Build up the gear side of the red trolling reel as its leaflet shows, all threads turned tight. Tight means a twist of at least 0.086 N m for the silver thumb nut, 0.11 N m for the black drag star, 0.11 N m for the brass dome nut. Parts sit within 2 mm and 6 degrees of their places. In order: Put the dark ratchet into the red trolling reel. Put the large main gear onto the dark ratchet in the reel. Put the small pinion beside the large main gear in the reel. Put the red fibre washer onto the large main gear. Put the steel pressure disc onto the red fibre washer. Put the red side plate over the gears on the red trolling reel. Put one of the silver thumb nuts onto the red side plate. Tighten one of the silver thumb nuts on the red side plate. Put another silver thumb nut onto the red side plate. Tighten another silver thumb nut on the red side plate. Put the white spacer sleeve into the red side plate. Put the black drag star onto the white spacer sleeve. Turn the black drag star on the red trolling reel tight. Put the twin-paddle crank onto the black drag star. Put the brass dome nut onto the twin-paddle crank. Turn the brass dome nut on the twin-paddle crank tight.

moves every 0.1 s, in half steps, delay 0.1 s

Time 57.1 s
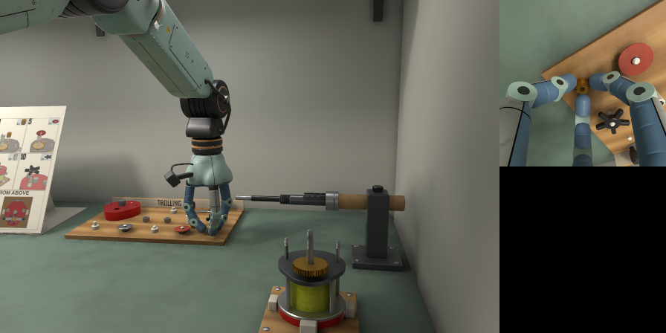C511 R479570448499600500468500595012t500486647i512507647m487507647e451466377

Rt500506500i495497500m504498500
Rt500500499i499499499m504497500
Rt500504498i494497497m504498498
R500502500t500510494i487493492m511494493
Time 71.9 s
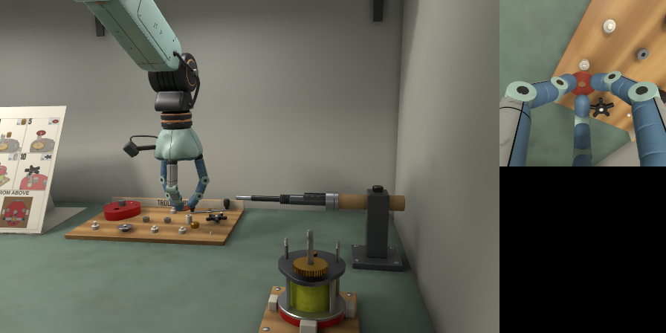C511 R465555450500600501518499598018t500484646i515509646m485508647e443451372

R529428459533504492500
R533430452542504487500
R535432444545504482500
R536440442542504478500
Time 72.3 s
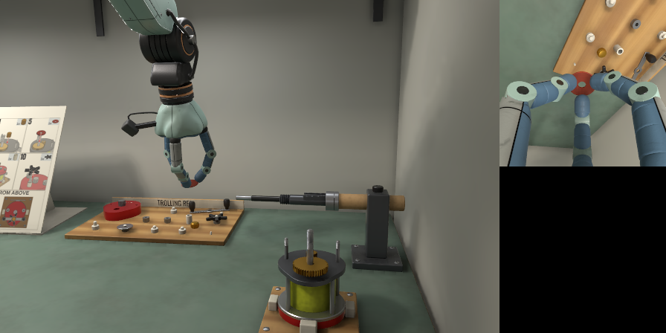C511 R472540441508596528520471594018t500484646i515509646m485508647e442428353

R542442434536504478500
R549442424529506478500
R555450416512506484500
R559462409499508488500
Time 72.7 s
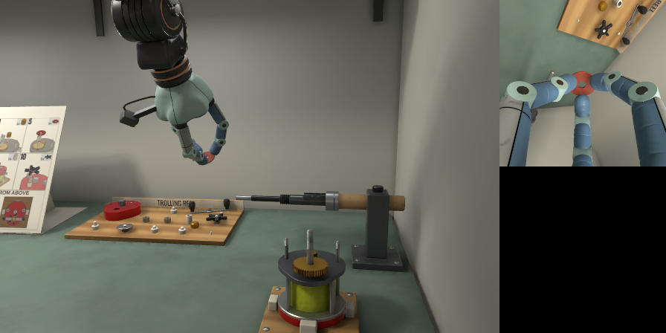C511 R482526426524583550516446583018t500484646i515509646m485508647e438415334

R561476405494508490500
R560490402490510493500
R560498402479512501500
R561504405471512510500
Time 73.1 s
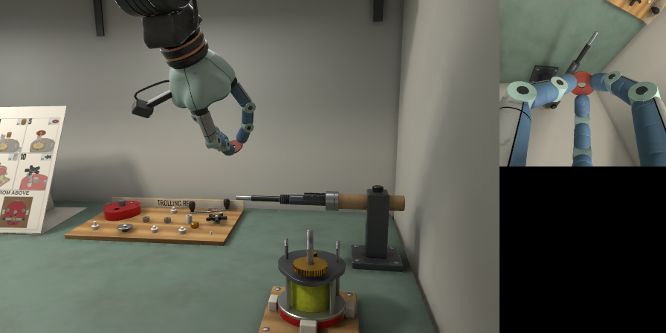C511 R495522405532584544518449584018t500484646i515509646m485508647e437411324

R556508414464512518500
R552512423459514524500
R550516427460514531500
R549520428464514536500
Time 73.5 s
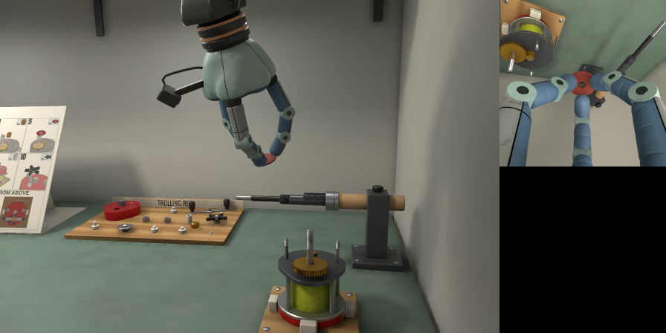C511 R506524386521596518532476592018t500484646i515509646m485508647e443413326

R545530433475516532500
R542538438483516525500
R530542453490512515500
R518544469496508504500
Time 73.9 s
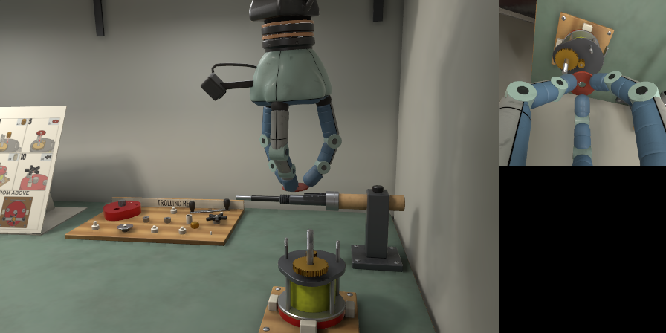C511 R515530371501600501544499590018t500484646i515509646m485508647e455419330

R508536484
R503522495
R503510499500500500500
R500504500
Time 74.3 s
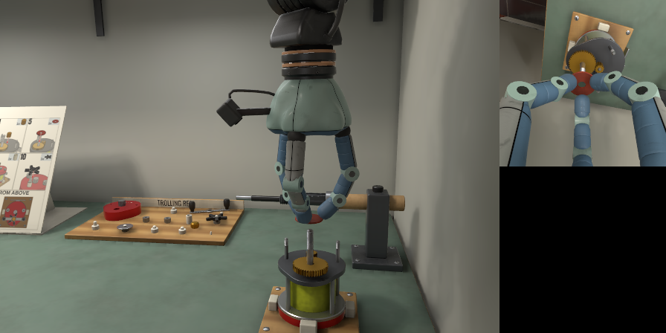C511 R517537368500600500547501588018t500484646i515509646m485508647e458421331

hold
hold
hold
R500502500
R502504501
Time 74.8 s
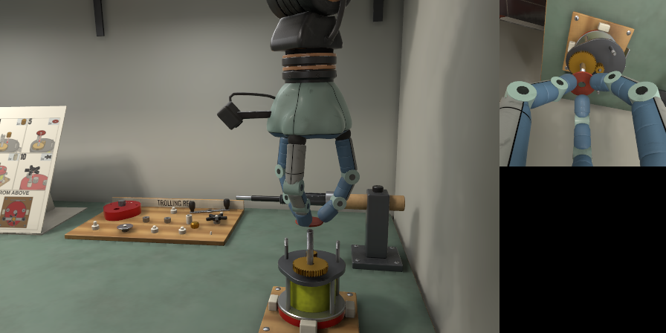C511 R517537368500600500547501588018t500484646i515509646m485508647e458421331

R501508503
R499510502
R500510500
R500510500
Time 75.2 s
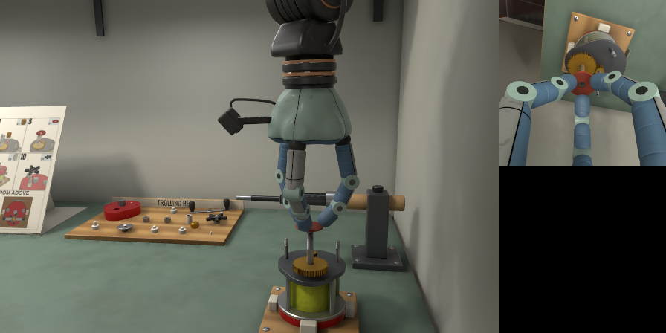C511 R517539368500600499547501588018t500484646i515509646m485508647e459422331

R500510500
R500510500
R500510500
R500510500
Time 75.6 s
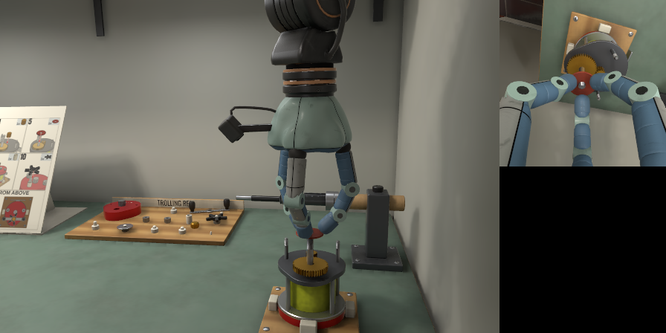C511 R517542368500600500547501588018t500484646i515509646m485508647e460423332

R500510500
R500510500
R500510500
R500510500
